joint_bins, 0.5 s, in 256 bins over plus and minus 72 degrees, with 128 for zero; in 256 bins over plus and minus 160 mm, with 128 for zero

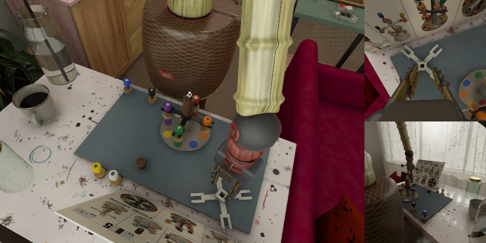R joints -36 33 33 84 -1 31 50, 506 350 71, -1 -1 -100, -22 -98 1, 41. Torso joints 266. Camera 783 331 680, -55 -23 -80, -45 89 5

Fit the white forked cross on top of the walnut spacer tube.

128 131 127 125 129 128 128 79 128
